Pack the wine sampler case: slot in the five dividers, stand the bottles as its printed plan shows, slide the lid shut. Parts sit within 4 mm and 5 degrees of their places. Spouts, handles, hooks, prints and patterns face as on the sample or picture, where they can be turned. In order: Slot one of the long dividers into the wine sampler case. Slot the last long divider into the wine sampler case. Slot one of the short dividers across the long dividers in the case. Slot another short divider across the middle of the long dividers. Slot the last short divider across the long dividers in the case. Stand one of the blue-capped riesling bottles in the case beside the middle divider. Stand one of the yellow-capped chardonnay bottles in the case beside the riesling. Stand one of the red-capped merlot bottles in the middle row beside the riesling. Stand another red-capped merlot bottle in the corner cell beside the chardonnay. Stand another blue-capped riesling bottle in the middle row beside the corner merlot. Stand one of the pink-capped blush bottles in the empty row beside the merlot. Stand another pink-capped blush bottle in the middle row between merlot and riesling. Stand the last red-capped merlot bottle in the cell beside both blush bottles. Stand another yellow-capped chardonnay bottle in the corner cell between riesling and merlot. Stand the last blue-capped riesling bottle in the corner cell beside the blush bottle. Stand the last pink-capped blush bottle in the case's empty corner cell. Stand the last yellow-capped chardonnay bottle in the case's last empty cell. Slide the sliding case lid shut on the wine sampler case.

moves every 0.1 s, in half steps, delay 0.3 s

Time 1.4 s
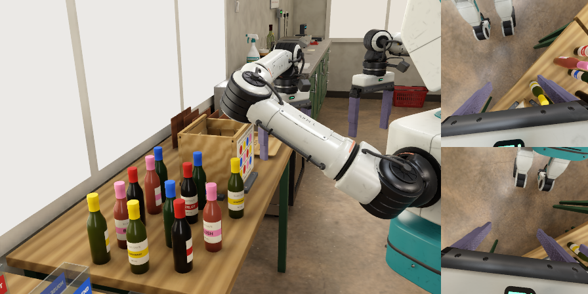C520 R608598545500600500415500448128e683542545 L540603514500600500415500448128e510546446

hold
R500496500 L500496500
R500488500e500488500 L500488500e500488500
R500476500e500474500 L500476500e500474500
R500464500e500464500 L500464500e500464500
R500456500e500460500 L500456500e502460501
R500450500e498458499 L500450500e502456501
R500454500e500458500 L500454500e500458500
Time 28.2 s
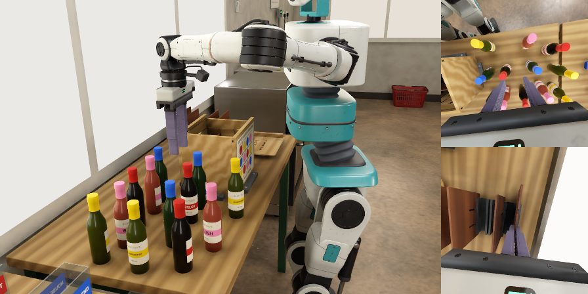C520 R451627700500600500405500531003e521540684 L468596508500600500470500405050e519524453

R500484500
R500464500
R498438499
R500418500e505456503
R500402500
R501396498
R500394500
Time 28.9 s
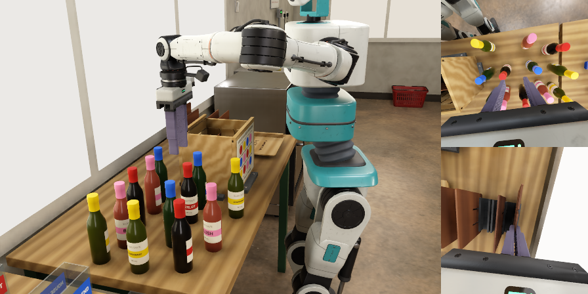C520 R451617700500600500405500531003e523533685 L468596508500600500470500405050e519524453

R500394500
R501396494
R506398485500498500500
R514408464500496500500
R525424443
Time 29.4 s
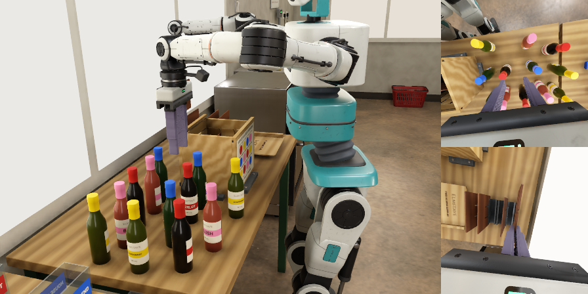C520 R451588700500600500405500531003e524522684 L468596508500600500470500405050e519524453

R534450423501496498500e537464515
R541474411498496499500e540472519
R543490404498496499500e535484519
R544498403498496499500e527488514
R542502402498496499500
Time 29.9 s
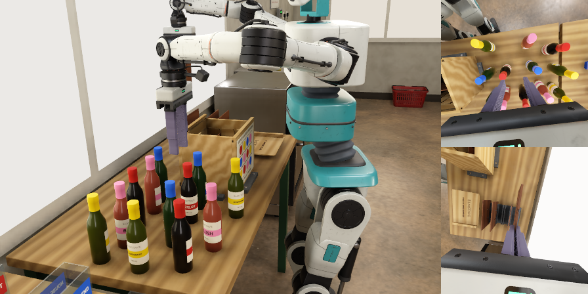C520 R457568685500600501404499527003e533511686 L468596508500600500470500405050e519524453

R542502402497496498500
R542500402497496498500
R542500402498496499500
R543502400498494499500e496480486
R543500400
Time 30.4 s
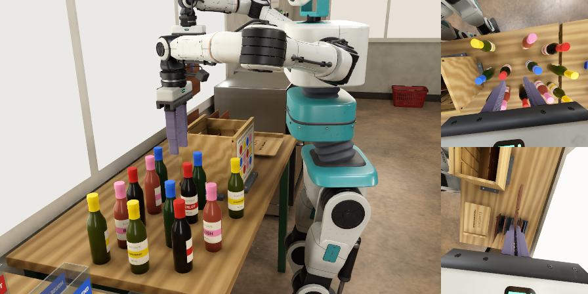C520 R469567659500600501403500524003e538508688 L468596508500600500470500405050e519524453

R542500402498496499500
R542500402498496499500
R542500402498496499500e481472465
R542500402498494499500e479470460
R544500403e476472454
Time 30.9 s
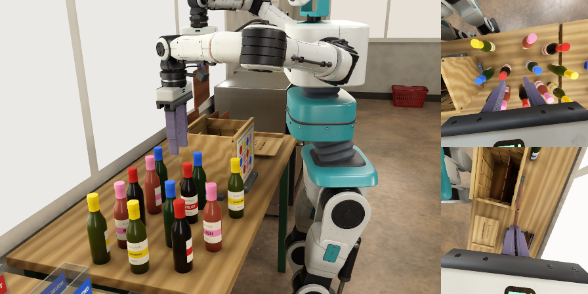C520 R481567631500600501402500519003e534503682 L468596508500600500470500405050e519524453

R543500404498496499500e475472448
R541498403
R540500405497496501500
R535502421
R526506441500498500500
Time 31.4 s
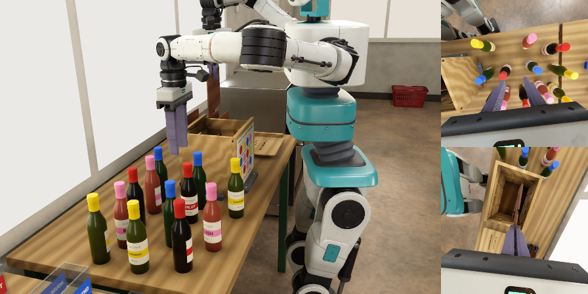C520 R493567604500600501401500515003e528494668 L468596508500600500470500405050e519524453

R514514464
R506522485
R502520497498500499500
R500512500
hold
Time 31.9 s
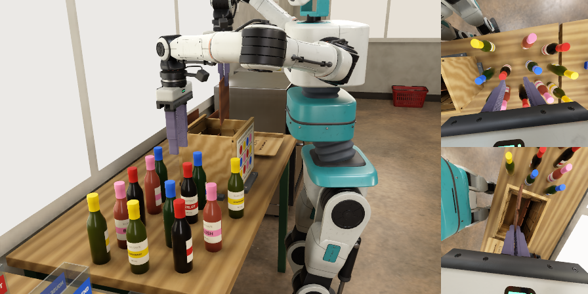C520 R501569587500600501401500514003e523492658 L468596508500600500469500405050e519524453

hold
hold
R498514499e500498496
R498530499
R501540498
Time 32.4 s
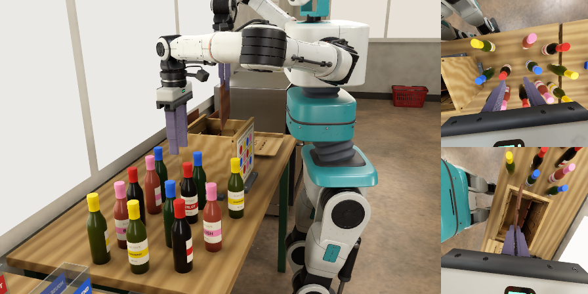C520 R501572587500600500401500514003e523492658 L468596508500600500470500405050e519524453

R501542498500502500500
R499540502500512500500
R499532502500522500500
R500530500500522500500
R500530500500518500500
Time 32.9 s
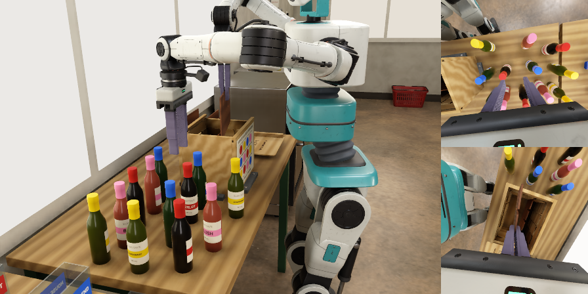C520 R501582587500600500402500517003e520495657 L468596508500600500470500405050e519524453

R500530500499510502500
R500534500499504502500
R500548500e487512487
R500564500e480518483
R500576500e474526480
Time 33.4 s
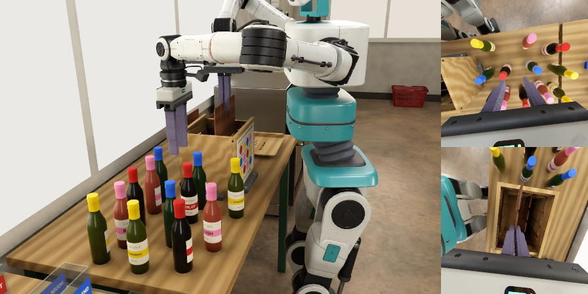C520 R501591587500600500405500531003e518497655 L468596508500600500470500405050e519524453

R500584500
R500586500500500500500
R501582498
R501568498
R500550500
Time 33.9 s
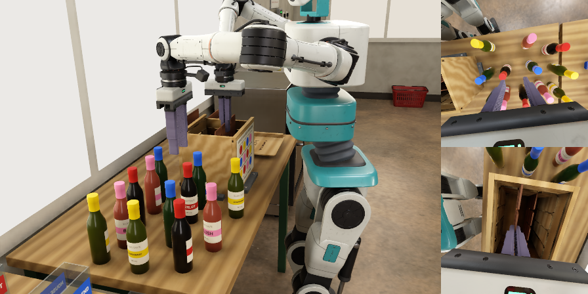C520 R501613587500600500405500531003e510505650 L468596508500600500470500405050e519524453

R500536500
R500526500
R500514500
hold
hold
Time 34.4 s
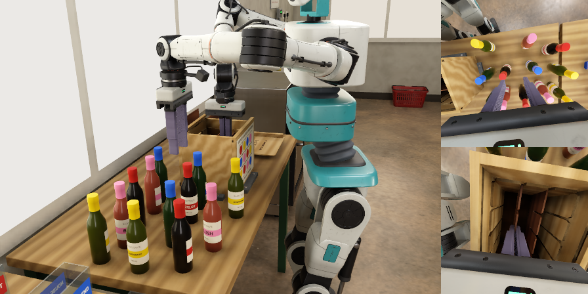C520 R501627587500600500405500531003e506512645 L468596508500600500469500405050e519524453

R500502500500500500511
hold
hold
hold
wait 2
R500492500
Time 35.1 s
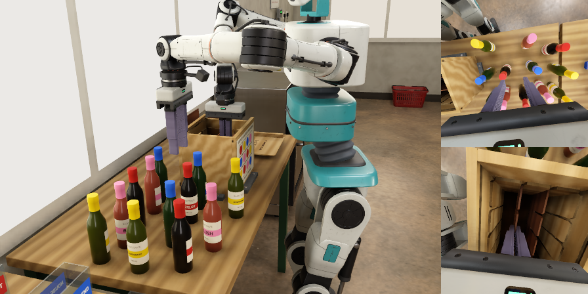C520 R501627587500600500405500531014e506512645 L468596508500600500470500405050e519524453

R500478500e508482502
R500456500
R500432500
R501414503
R500406504
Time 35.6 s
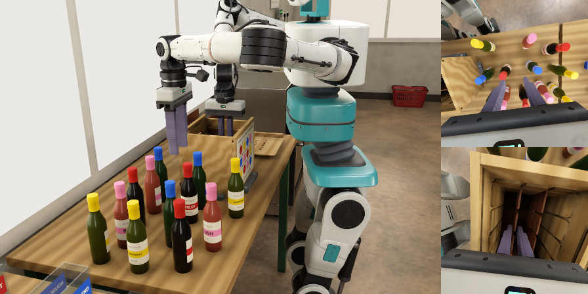C520 R501622587500600500405500531014e507509646 L468596508500600500470500405050e519524453

R499418521
R500442547
R499468572501500498503e543490569
R497488591e547502579
R497500600500500500505e551514586
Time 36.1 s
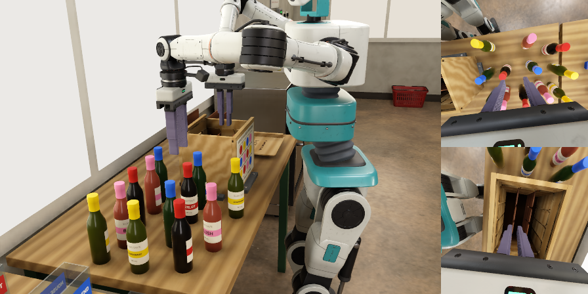C520 R501600592499600500405500531014e517500658 L468596508500600500470501405050e519524453

R498502601e554534593
R499502604e559554593
R499502604503500499503e562566588
R497502603503500499505e566562576
R497502603e569562564
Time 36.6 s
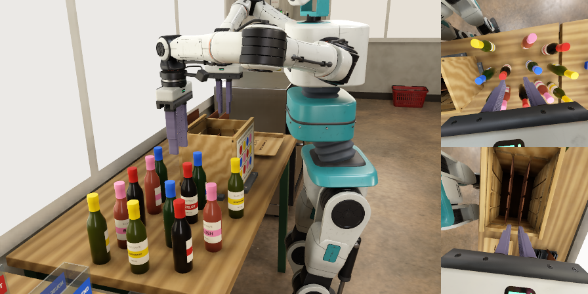C520 R500599619500600499405500531019e532507684 L468596508500600500470501405050e519524453

R496502605e572558554
R496502605
R496502605503500499504
R496502605
R496502605
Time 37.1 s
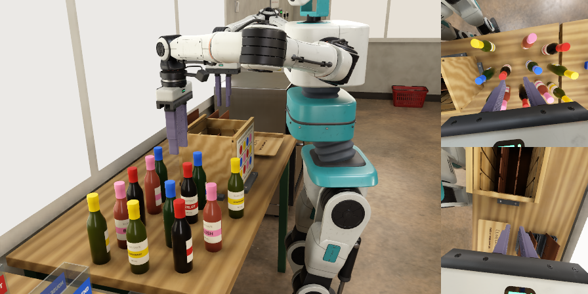C520 R499599648500600499405500531024e553524701 L468596508500600500470501405050e519524453

R496506605
R496522597502500501504
R497544584
R497556561
R497556533
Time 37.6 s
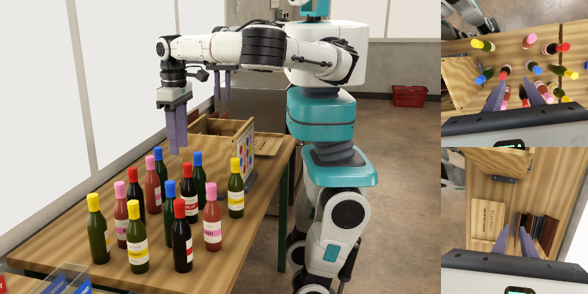C520 R499602676500600499405500530032e568535706 L468596508500600500470501405050e519524453

R499544513
R501528503
R500514500
hold
hold
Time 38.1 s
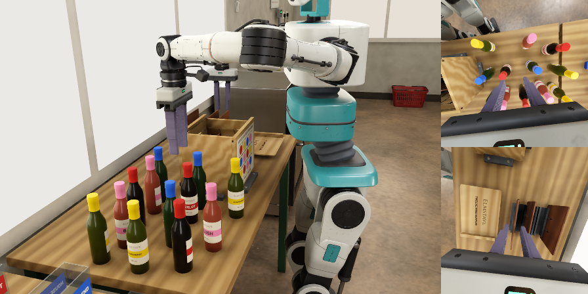C520 R498614685500600500405500530032e570538706 L468596508500600500470500405050e519524453

hold
R499510502500500500494
R499524502500500500487
R499540502
R499548502500500500484
R500542500e490506501
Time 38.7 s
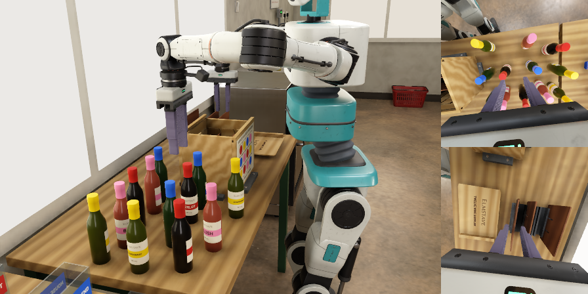C520 R498617685500600500405500530032e570538706 L468596508500600500470500405050e519524453

R501530498e493506500
R500514500e496504502
Re500504500
hold
R500500500500500500484
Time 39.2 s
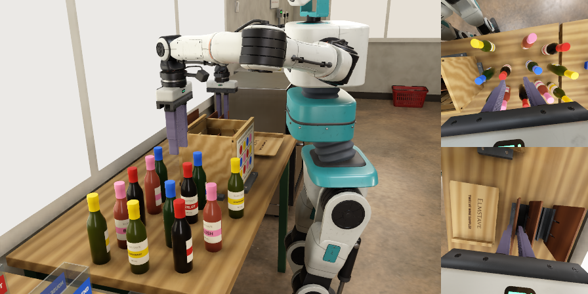C520 R498627685500600500405500530016e567539706 L468596508500600500469500405050e519524453

hold
hold
hold
hold
hold
hold
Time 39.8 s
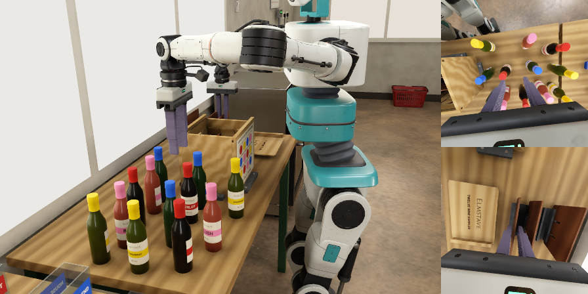C520 R498627685500600500405500530011e568539706 L468596508500600500470500405050e519524453

hold
R500484500
R500466500
R500440500
R500416500
R500400500
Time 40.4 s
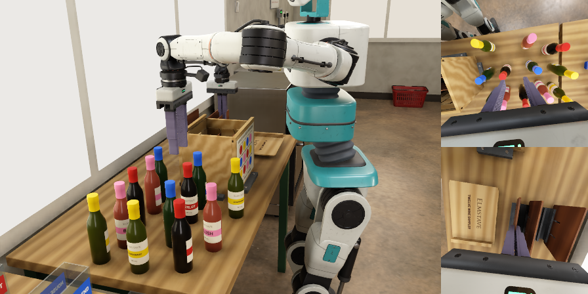C520 R498625685500600500405500530003e569539706 L468596508500600500470500405050e519524453

R500396500
R500394500
R499394497
R500394493501490498500
R499398483501480498500
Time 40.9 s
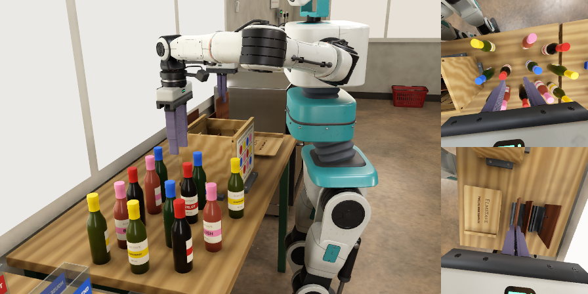C520 R498599685500600500405500530003e570537706 L468596508500600500470500405050e519524453

R496412460500472500500e466462491
R495428437500466500500e465454489
R493452417500464500500e461458487
R491476404500464500500
R492492400498464499500
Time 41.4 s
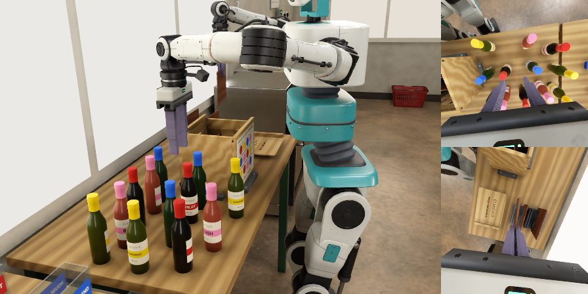C520 R498572679500600500401500514003e563528705 L468596508500600500470500405050e519524453

R492498400498464499500
R491500397498464499500
R491500397497464501500
R491502397497464501500e445464460
R491500397497464501500
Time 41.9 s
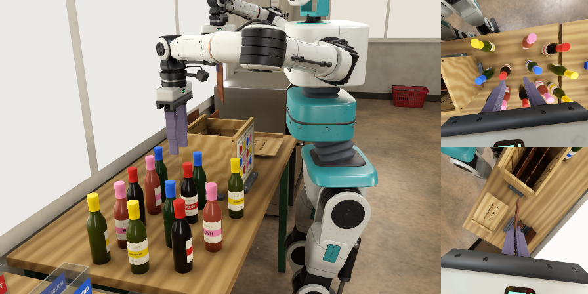C520 R496567652500600501402500479003e548519698 L468596508500600500469500405050e519524453

R491500397500464500500
R491500397500464500500
R490500399497464501500e442476438
R492500400497464501500e446476433
R493500398497464501500e445482428
